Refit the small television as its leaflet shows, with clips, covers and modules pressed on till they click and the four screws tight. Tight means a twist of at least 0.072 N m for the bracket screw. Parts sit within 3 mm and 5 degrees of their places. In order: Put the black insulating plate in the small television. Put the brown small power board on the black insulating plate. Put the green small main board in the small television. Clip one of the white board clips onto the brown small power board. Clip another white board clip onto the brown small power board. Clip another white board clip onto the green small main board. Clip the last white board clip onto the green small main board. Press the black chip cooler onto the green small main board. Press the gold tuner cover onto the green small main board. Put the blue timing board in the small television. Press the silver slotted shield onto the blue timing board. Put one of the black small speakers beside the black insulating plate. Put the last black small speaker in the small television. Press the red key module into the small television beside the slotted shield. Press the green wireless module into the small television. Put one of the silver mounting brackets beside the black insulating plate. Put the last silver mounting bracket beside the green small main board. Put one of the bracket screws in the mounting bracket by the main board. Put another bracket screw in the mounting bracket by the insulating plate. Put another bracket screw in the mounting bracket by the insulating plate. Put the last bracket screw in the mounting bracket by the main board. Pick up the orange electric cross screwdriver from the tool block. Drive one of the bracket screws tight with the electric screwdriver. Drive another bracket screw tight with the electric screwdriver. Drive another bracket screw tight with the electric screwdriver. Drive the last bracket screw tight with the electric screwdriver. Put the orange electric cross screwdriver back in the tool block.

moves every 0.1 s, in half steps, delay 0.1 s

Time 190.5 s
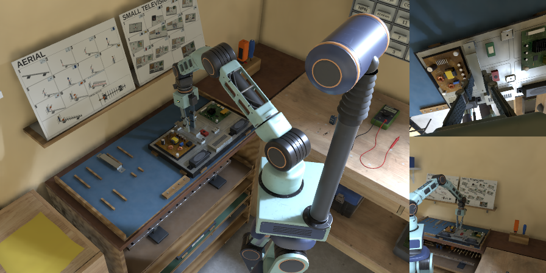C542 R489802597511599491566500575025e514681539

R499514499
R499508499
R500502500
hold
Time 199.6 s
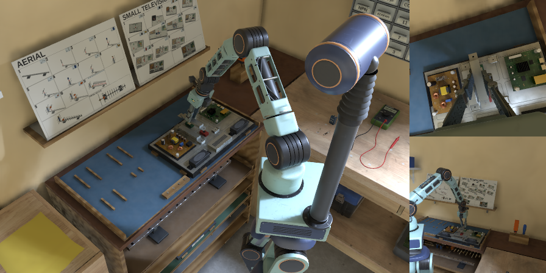C542 R493799611474594522565500576025e539666544

R561516538
R535522522
R512522508
R500518500
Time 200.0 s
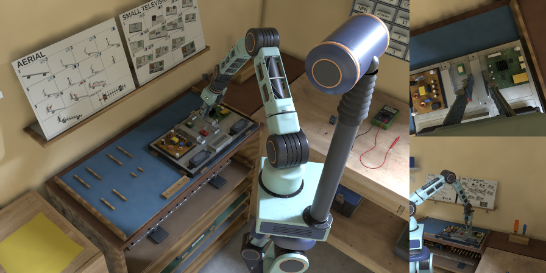C542 R504802618474594522566501575025e549670550

R499510499
hold
R500500500
hold
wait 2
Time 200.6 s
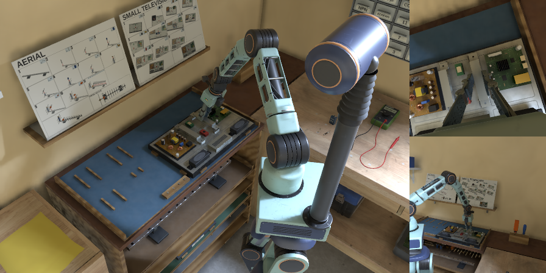C542 R504805618474594522566500575025e548672551

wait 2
R497502497
R496504493
R497510494
R499512499
R500512500
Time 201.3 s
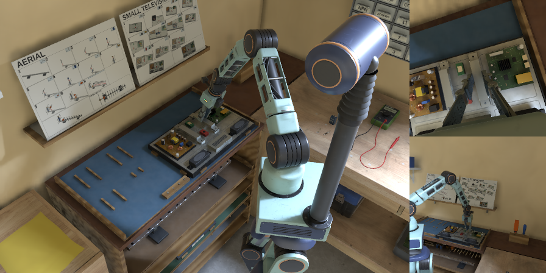C542 R503806617474594523566500575025e548672551

R500508500
R500504500
hold
hold
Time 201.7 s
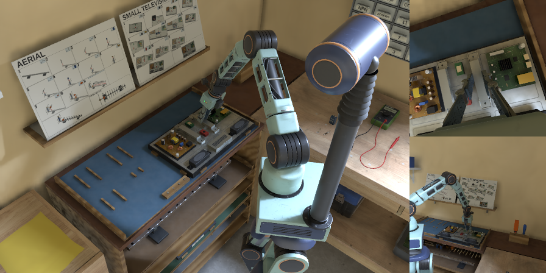C542 R503807617474594523566500575025e547673552

hold
hold
R500504500500500500510
R500504500500500500508
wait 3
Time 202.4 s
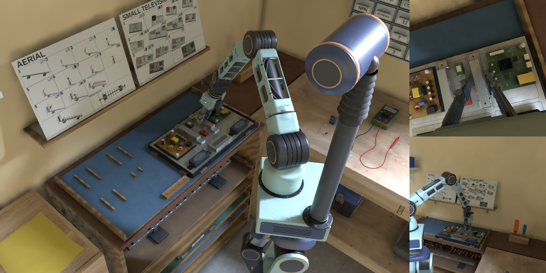C542 R503808617475594523566500575033e547673552

hold
hold
R498480493
R492462479499500499500
R481470441494500495500
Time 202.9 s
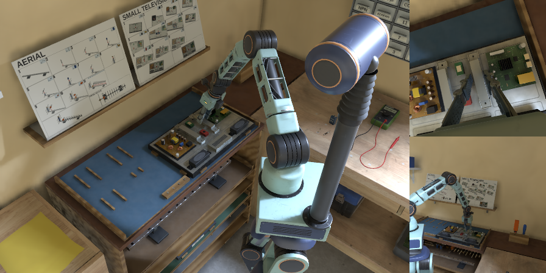C542 R503806617474594523566500575033e548672551

R471492405491500492486
R465502385491500489500
R466502381491500489500
R465502379491500489500
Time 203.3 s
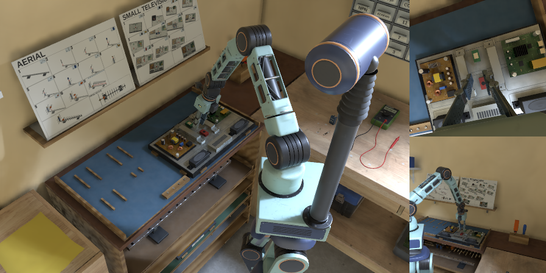C542 R498802599479596518566500575024e539664542

R466502381491500489500
R465502379490500490500
R465502382490500490500e440484430
R465502382488500489500e441488425
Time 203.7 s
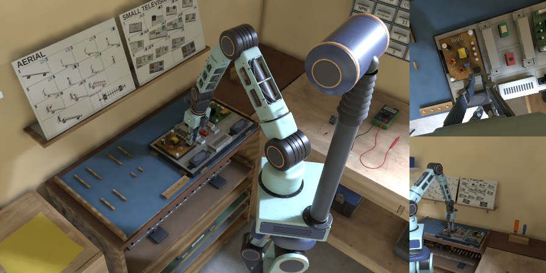C542 R490803572487598512566500575019e526658528

R464502378490500488500e448492427
R465504379491500489500e457494429
R468502385490498490500e463496435
R471502399491500492500e470500444
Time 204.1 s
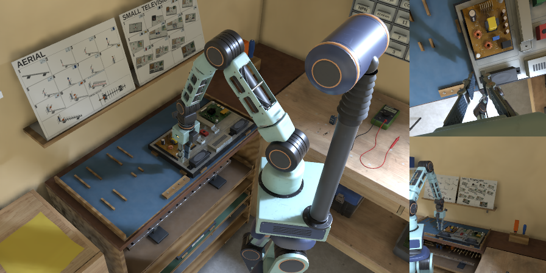C542 R483803547495600506566499575019e515656512

R478504421493500493500e476502458
R487508452496500496500e482506478
R492512476497500497500
R495512490
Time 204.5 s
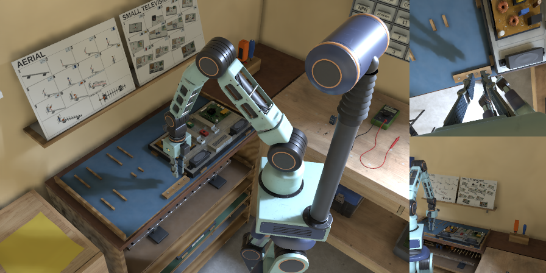C542 R478804530500600501566499575019e509656502

R498508496
hold
hold
hold
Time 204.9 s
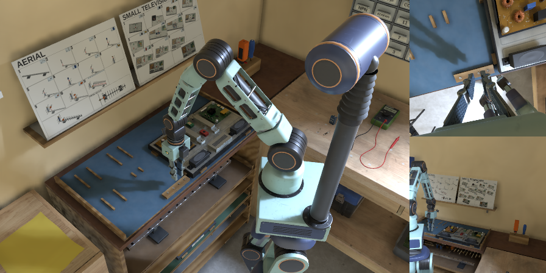C542 R478806529500600501566499575019e508657502

hold
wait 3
R501518501
R503536503
R500540503
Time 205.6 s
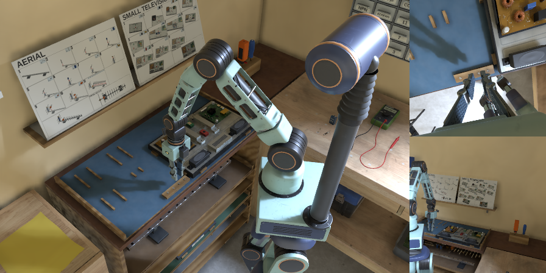C542 R478807529500600501566500575019e507658503

R499536501
R500528500
R500520500
R501510499
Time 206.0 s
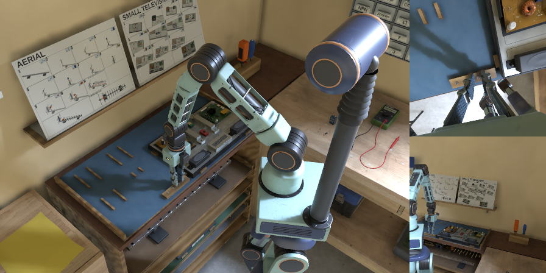C542 R478815529500600500566499575019e503663506

hold
hold
R500504500500498500490
R500504500500498500490
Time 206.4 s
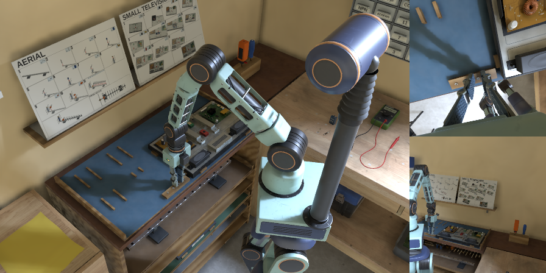C542 R478815529500600501566499575019e503664507

R500504500500500500491
R500504500500500500490
hold
hold
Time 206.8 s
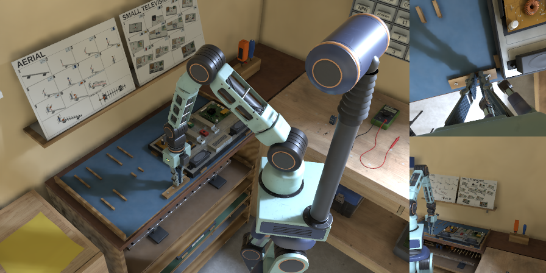C542 R478816529500600500566499575009e503664507

hold
hold
hold
hold
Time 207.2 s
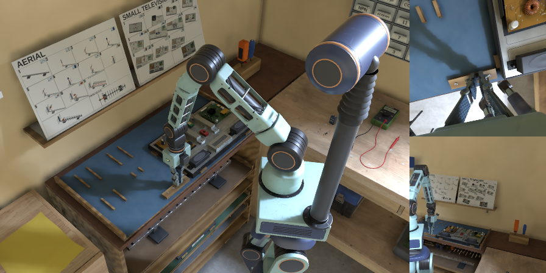C542 R478816529500600500566499575008e503664507

R500484500
R501462501
R502444507
R503442520
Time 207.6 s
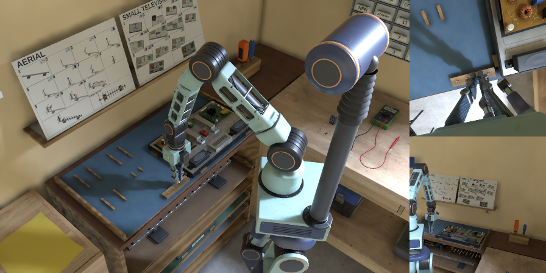C542 R478810529500600501566499575008e505661505

R506456555
R511476593
R514492614
R515498621
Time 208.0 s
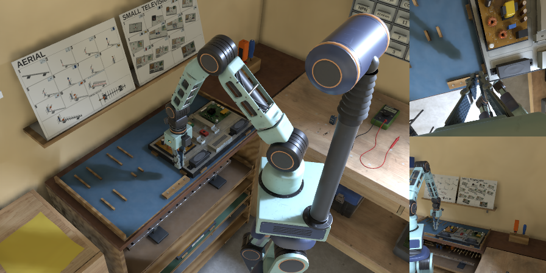C542 R480802544501600500566499575008e511657508

R515500621
R515500621
R514500623
R514500623
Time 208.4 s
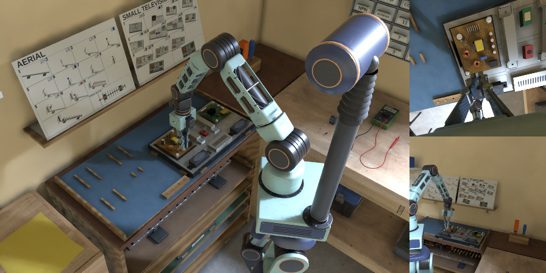C542 R483802570501600500566500575008e514663522

R514500620
R514500620
R514500620
R515500621
